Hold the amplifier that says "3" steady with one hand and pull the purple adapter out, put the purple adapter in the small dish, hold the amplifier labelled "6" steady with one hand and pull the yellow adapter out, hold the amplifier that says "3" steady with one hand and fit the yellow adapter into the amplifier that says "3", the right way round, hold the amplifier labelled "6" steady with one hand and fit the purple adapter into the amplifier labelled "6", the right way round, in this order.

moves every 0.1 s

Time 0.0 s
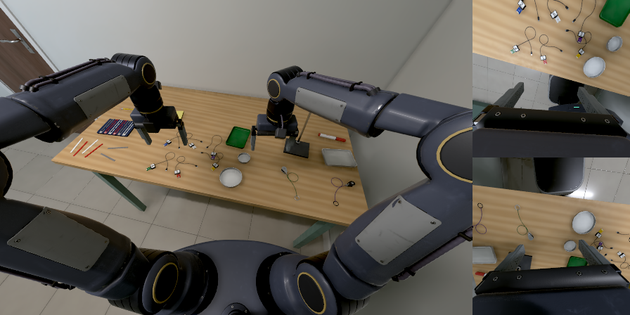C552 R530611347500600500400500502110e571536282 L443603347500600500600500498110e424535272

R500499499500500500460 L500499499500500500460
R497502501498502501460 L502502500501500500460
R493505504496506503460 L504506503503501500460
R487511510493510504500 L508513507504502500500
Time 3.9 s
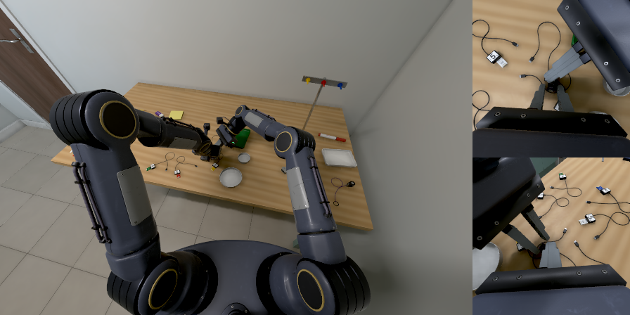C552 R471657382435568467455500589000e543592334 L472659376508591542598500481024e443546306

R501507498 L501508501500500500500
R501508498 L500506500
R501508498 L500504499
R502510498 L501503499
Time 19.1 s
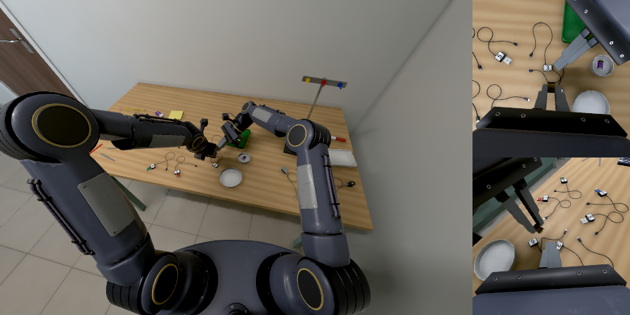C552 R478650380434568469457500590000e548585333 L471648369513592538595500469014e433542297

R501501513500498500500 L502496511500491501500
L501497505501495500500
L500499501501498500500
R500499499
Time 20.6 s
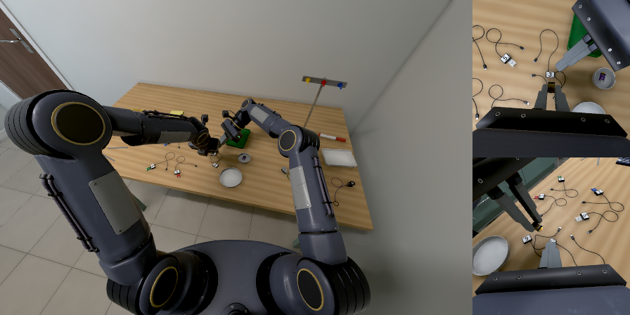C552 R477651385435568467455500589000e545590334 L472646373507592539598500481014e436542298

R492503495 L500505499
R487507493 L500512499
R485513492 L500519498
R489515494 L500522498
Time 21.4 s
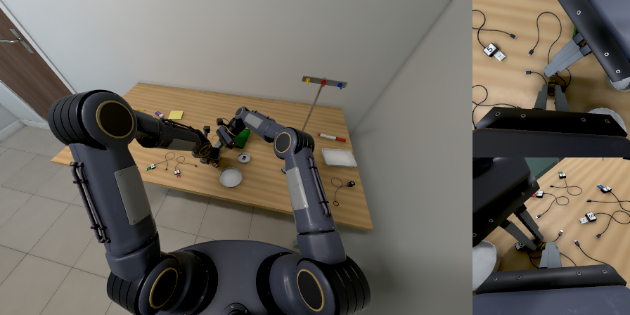C552 R471659382434568467455500589000e543593335 L472660373507592538598500481014e442547306

R502511497 L501503502
R502513497 L501501503
hold
R502513498500500498500
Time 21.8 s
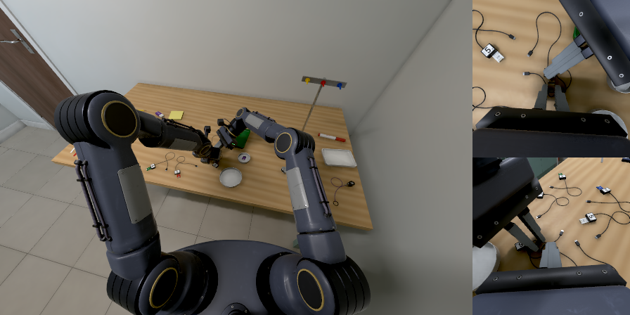C552 R471659382433567467455499589000e543593335 L472661375508592539598500480014e442548308

hold
hold
L499500501
L499500502
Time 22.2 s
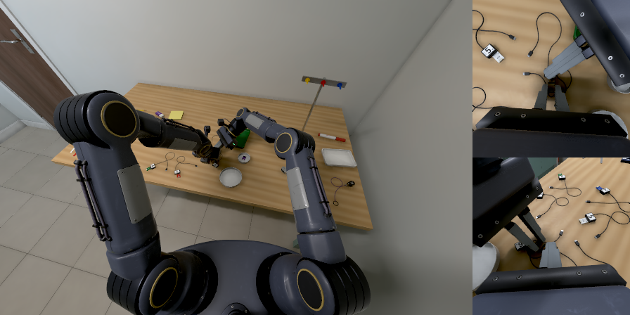C552 R471659382432566467455499589000e543593336 L472661375508592539598500481014e442548308

L500500502
L501499503
L501499503
L501499503
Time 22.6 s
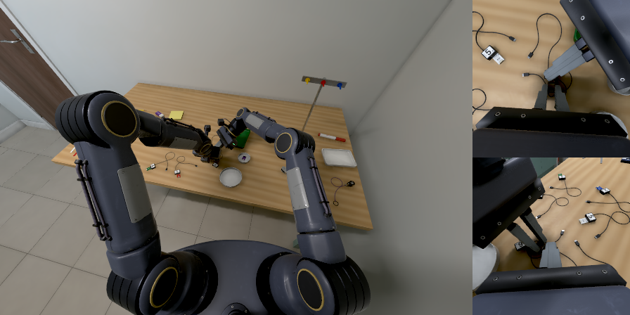C552 R471659382432566467455499589000e543593336 L472661376507592538598500481014e442548309

hold
L501499502
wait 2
L501499504
L502499506
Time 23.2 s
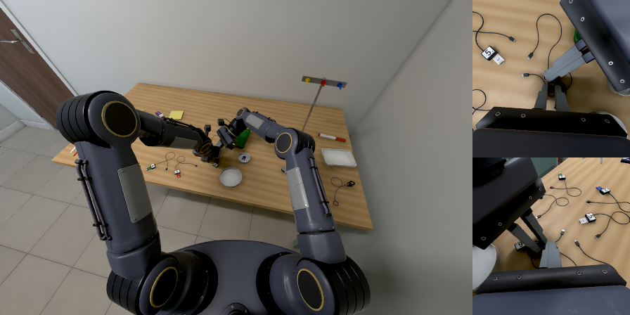C552 R471659382432566467455499589000e543593336 L472661376507592538598500481014e441548309

L502499507
L502499508
L502499508
L502499507502500499500
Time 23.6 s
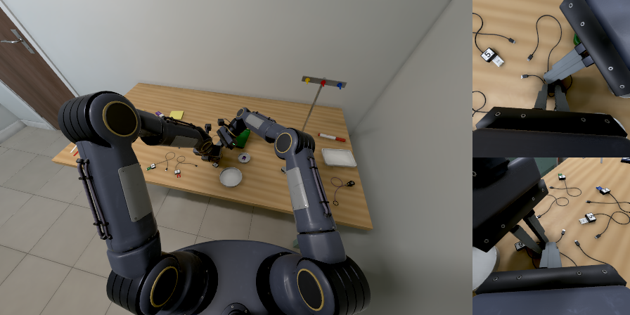C552 R471659383433566467455499590000e543594336 L472661377507593537598500481014e441549310

hold
hold
L501499501
L500499498
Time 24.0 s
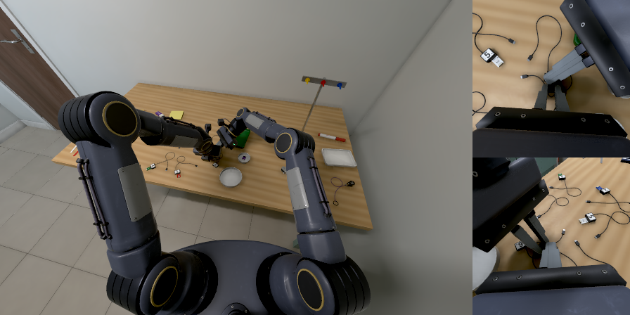C552 R471659382432566467455499589000e543593336 L472661377508592537598500481014e441549310

hold
hold
hold
L500498498500500500510
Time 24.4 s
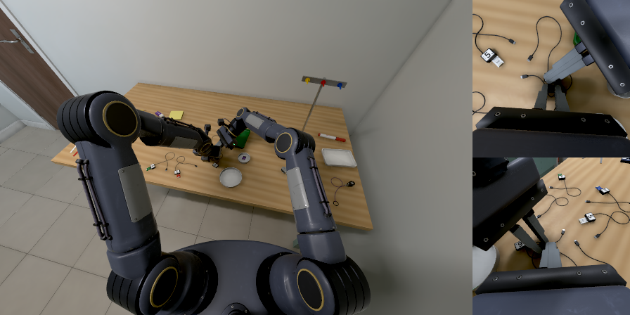C552 R471659382432566467455499589000e543593335 L472661377508592539598500481014e442549309

L500498498500500500508
hold
hold
hold
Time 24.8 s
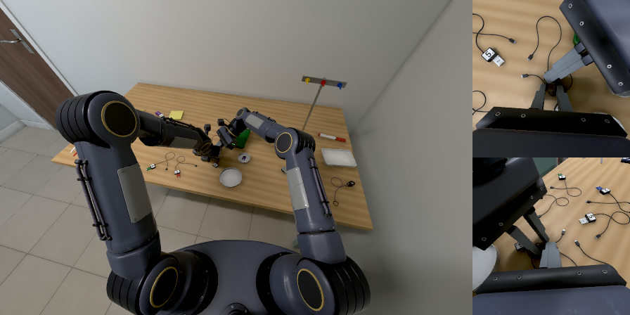C552 R471659382433566467455499589000e543593335 L472661377508592539598500481022e441548309

hold
R502509498 L500498499
R501501498 L500493498
R505489498 L501485497500501500500
R513473498 L503477495500502500500
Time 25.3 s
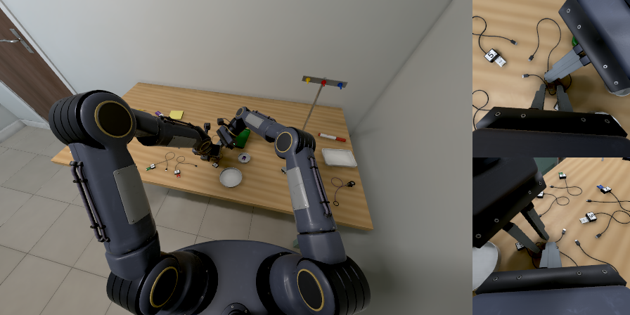C552 R472657381434567467455500589000e544591334 L472658376508592538598500480022e440547306

R526469495501501499500 L511476494501503500500
R539482490501502499500 L521484496501504500500
R547493486500502500500 L529492498500505500500
R549498485500502500500 L532498499500505500500
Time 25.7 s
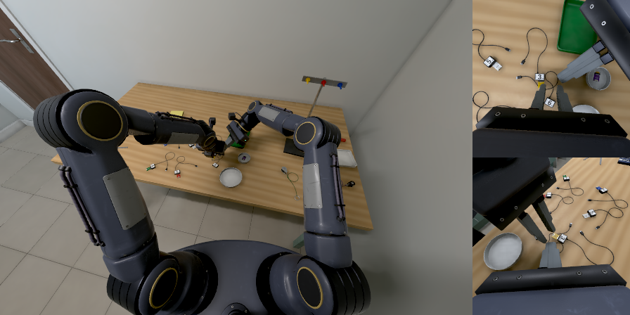C552 R484649379434568469457499590000e556579330 L478651375510592539597500476022e441545303

R547499483500502499500e538482487 L532500499501505500500
R547499480500502499500e536483485 L532501500501505499500
R545499477500502500500 L532501500501505499500
R541499473 L531501499501505500500
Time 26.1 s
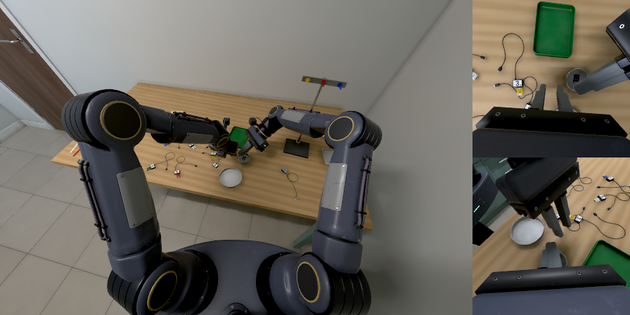C552 R504649371433569472460499592000e571570323 L492651375513591538595499468022e447546306

R538499469500501499500 L531501499501505500500
R535499467500502499500 L530502500501505500500
R530499470 L526501499501505499500
R521499478500501500500 L518500499501504499500
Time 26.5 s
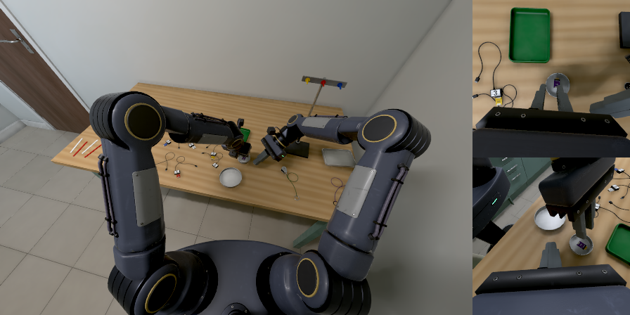C552 R521649357433569474463499593000e582562313 L506652375516591538592500461022e454548309

R512499487 L510500499
L504500500500501500500
R500500498499500499500
hold
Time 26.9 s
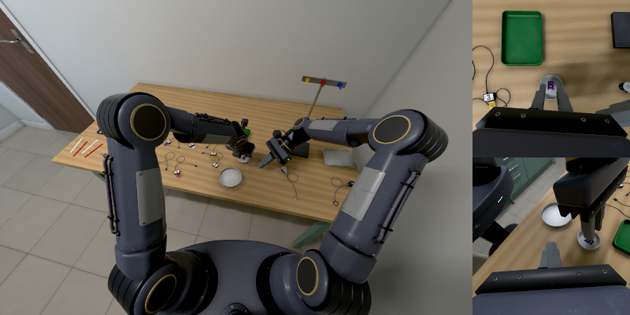C552 R525648354433569474464499593000e584560310 L509652375517591538591500459022e455549310

hold
hold
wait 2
L498499499
hold
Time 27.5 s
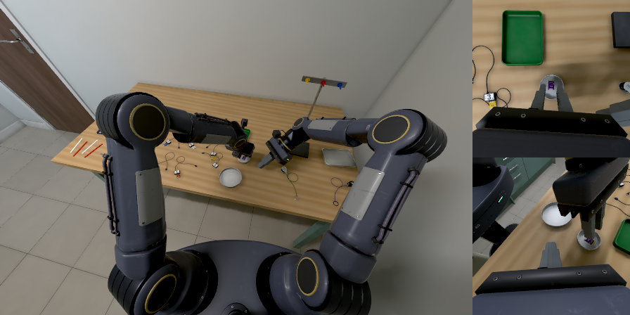C552 R525649354433569474464500593000e584560310 L509652375517591538591500459022e455549310

hold
L500500499
R499499499
L501503500
L502507502
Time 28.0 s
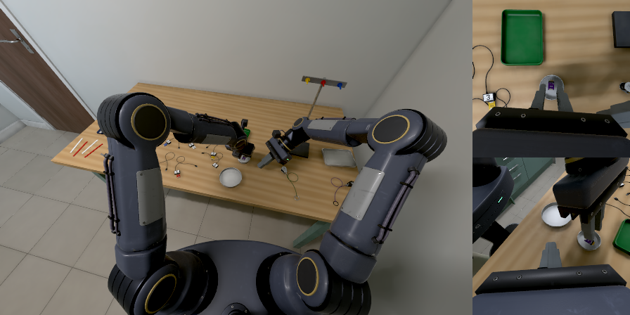C552 R525648354433569474464500593000e584560310 L509653375517591538591500459022e455549310

L502514502500499500500
L501518501e508509509
L500515500e506508508
L499511500501499500500e505505505
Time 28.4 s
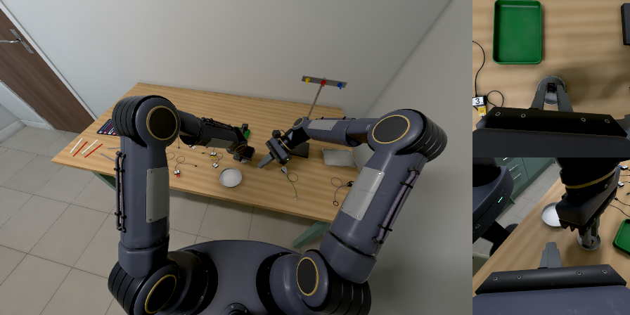C552 R525648354433569474464500593000e583560310 L509660376517591538592500460022e458552313

L500506499e504503503
L500503498e502502502
Le501501501
hold
hold
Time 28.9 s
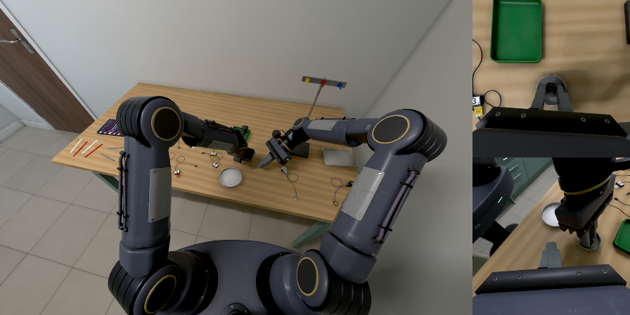C552 R525649354433569474464500593000e583560310 L510661376517591539592500460022e460553314

L499499500500500500478
hold
hold
hold
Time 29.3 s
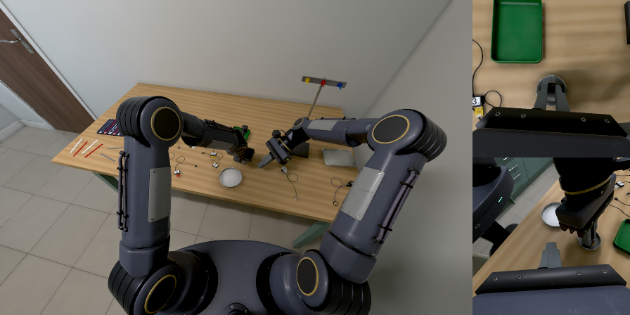C552 R525649354433569474464500593000e583560310 L509661376517591539592500460014e459553314

hold
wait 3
R492500502 L500491499
R484500504 L498483498
R472501507 L488475494500502500500
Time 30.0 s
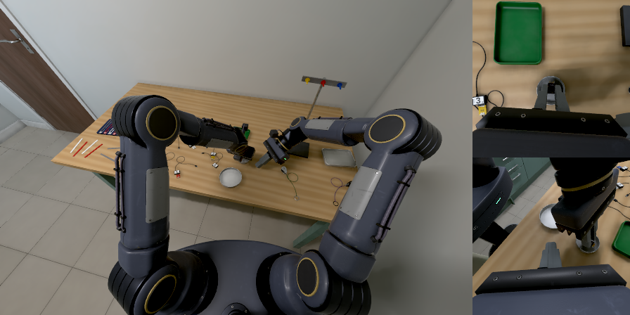C552 R521649355433569474464500593000e582561312 L509658376517591539592500460014e458551312

R463501510 L477472488500505500500
R457502512 L466478483500507500500
R457502512 L458489480500508500500
R457502512 L455495479500508500500
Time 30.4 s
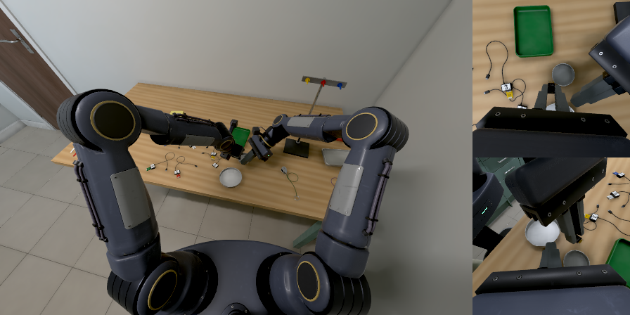C552 R504650360433569474464500593000e573564318 L496649369520590538588500452014e442545304

R458501512 L455496478499508500500
R458501512 L455496478499508500500
R460501511 L457497479500508500500
R469501508 L467497484500507500500
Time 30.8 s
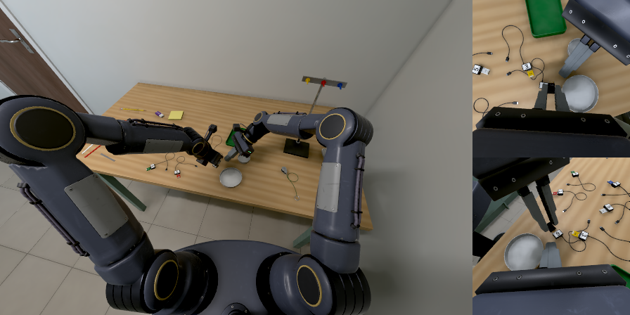C552 R487651366433570474463500593000e562569324 L477648360525591535581500442014e425543294

R480501505 L479498489500506500500
R491500503 L491499494
hold
hold
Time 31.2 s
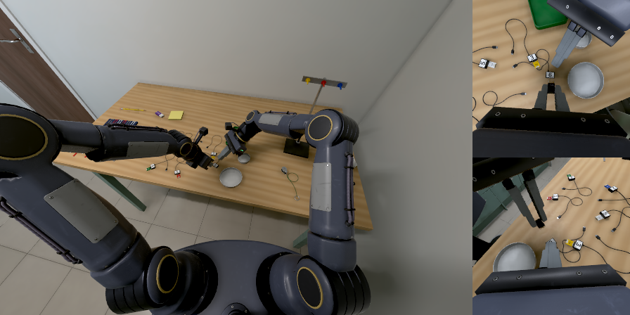C552 R481651368433570474464500593000e558571326 L471647358527590533578500438014e420543290

hold
R501499499500499500500
hold
R500500499
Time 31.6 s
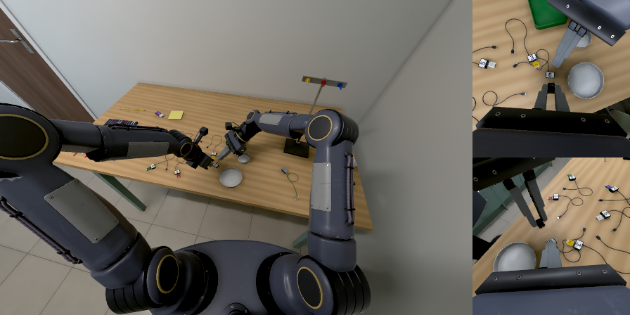C552 R481651367433569473463500593000e558571326 L471647358526591533578500438014e420543291

L501499500
hold
hold
hold
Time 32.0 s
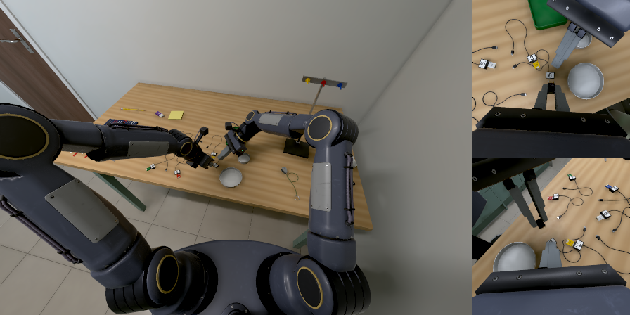C552 R481651367433570473463500593000e558571326 L472647358526591533578500438014e420543291

R495501496 L500503499
R489504494 L500508499
R486510493 L500514499
R487515493 L500519499
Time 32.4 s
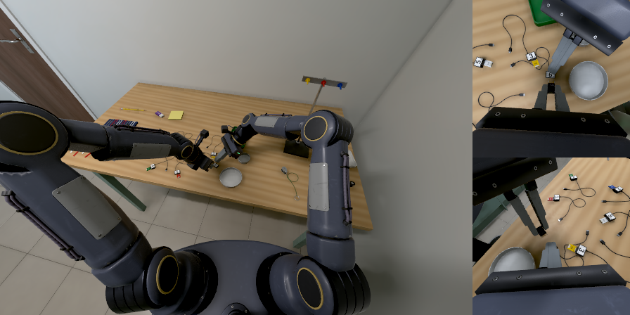C552 R477654366433570473463500593000e556572327 L472652358527591533578500438014e421544293

R492514495 L501522499
R497510498 L501521499
R501508499 L501515500
R502509498 L501510500
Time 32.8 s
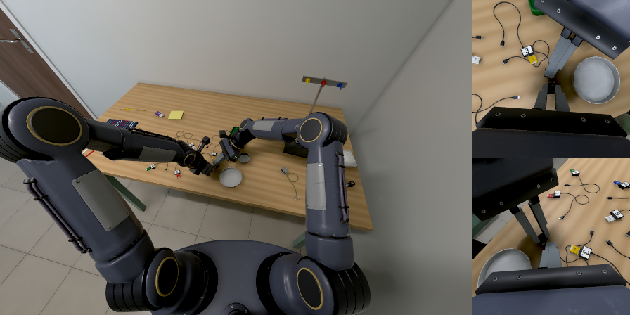C552 R475659365433569473463500593000e554575328 L472659358527591533578500438014e424546299

R502509498 L502505501
R502512497 L502503502
hold
hold
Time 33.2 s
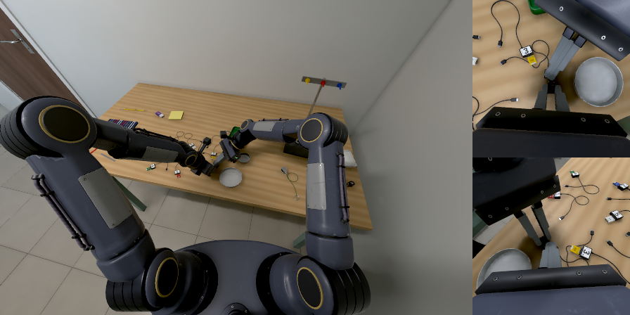C552 R475659365432568473463499593000e555575329 L472661359526591533578500438014e425547302

hold
L501499500
L502498501
L502498502
L502499502
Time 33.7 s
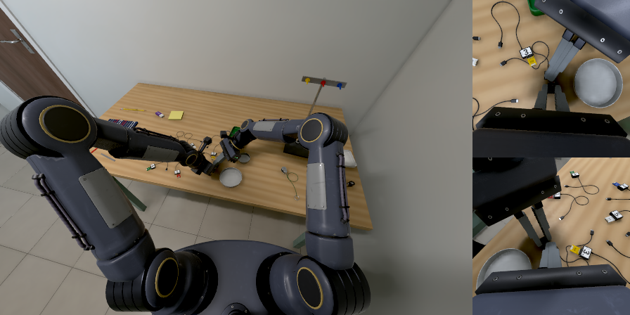C552 R475659365432568473463499593000e555576329 L473661360526591533578500438014e425548302

L502499502
L503499502500500500500
hold
hold
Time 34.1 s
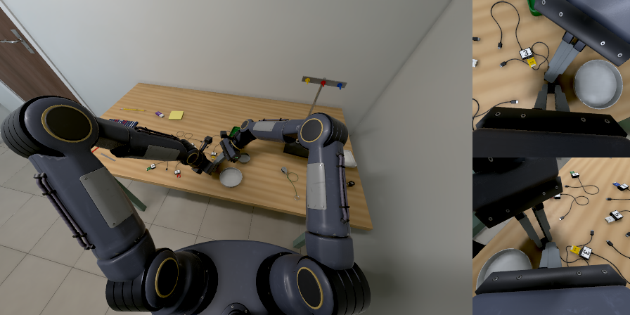C552 R475659365432568473463499593000e555576329 L473661360526591533578500438014e426548303

L501499502
hold
L502499503
L504499505
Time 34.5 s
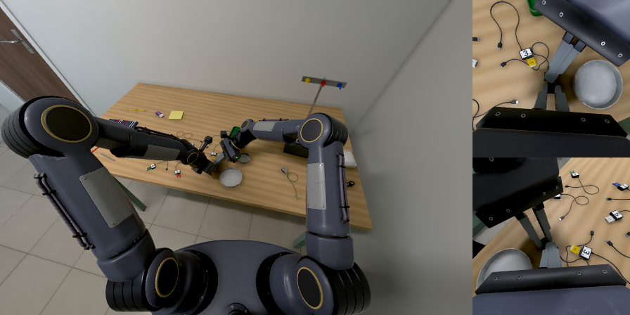C552 R475659365432568473463499593000e555576329 L473661361526591532578500438014e425548303

L506498506
L506498506
R502512498 L506499506
hold
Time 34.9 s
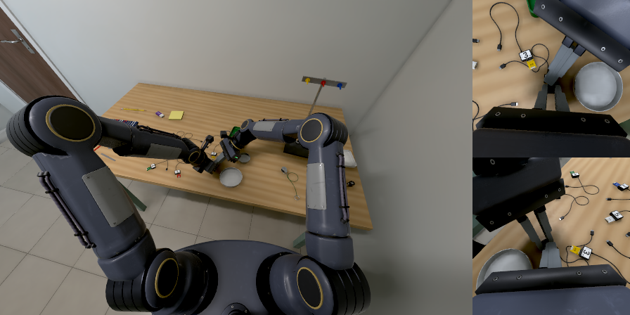C552 R475659365432568473463499593000e555576330 L474661361525591532578500438014e426548304

hold
L502498501
L500498498
hold
hold
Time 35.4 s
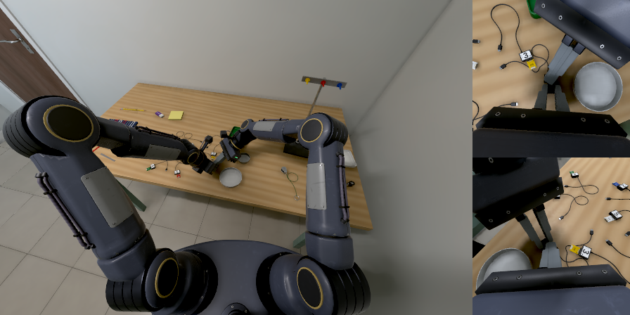C552 R475659365432568473463499593000e555576329 L474661361526591533578500438014e426548303

L500499498500500500500
R502512497
L500499498500500500510
L500499498500500500508
hold
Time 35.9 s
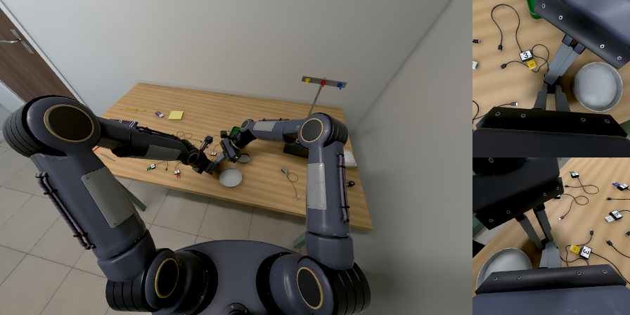C552 R475659365432568473463499593000e555576329 L474661361526591533579500438022e426548303

R501512497
R501511497 L500498499
R501505498 L499493499
R502496499 L498485497
